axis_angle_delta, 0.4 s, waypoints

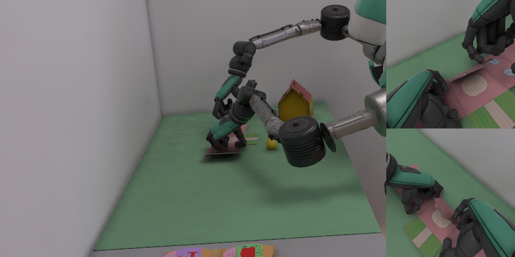R 613 -184 842, -26 10 -96, 91 35 -21, 26, tips 16 18 106, 16 76 108, 6 43 74, -9 40 66, -21 39 60. L 626 -93 779, -3 -38 -93, -100 8 0, 25, tips 16 -19 107, 16 -75 108, 6 -43 75, -10 -40 66, -21 -39 60. Base. Camera 292 1732 1375, 22 -94 -27, -97 -20 -12

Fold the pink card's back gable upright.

right position: -2.7 -0.4 -2.5; rotation: 0.05 0.97 0.25 0.4; gripper: 2.5; thumb: 0.0 0.0 0.0; index: 0.0 -0.1 0.0; middle: 0.0 0.0 0.0; ring: 0.0 0.0 0.0; little: 0.0 0.0 0.0
left position: 0.0 0.0 -0.7; rotation: 0.36 0.93 -0.05 0.6; gripper: 2.8; thumb: 0.0 0.1 0.1; index: -0.1 -0.2 0.2; middle: 0.0 0.0 0.0; ring: 0.0 0.0 0.0; little: 0.0 0.0 0.0
base: 0.0 0.0 0.0
